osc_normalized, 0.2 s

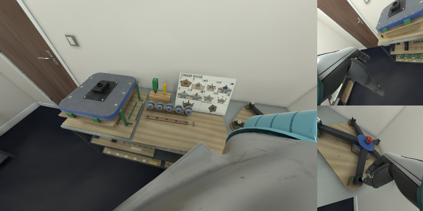R -154 -711 117, 0 0 -100, 9 -100 0, 13, tips 14 32 124, 21 59 125, 4 60 125. L 366 422 349, 0 0 -100, -100 0 0, 96, tips 15 12 123, 21 -106 124, 4 -106 125. Base. Head -34 48. Camera 96 -44 719, 55 -37 -74, -56 -83 0

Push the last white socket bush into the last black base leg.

[0.009, 0.006, -0.018, 0.000, 0.000, 0.000, 0.99, 0.000, 0.000, 0.000, 0.000, 0.000, 0.000, 0.000, 0.000, 0.000, 0.000, 0.000, 0.000, 0.000, 0.000, 0.000, -1.00, 0.000, 0.000, 0.000, 0.000, 0.000, 0.000, 0.000, 0.000, 0.000, 0.000, 0.000, 0.000, 0.000, 0.000]
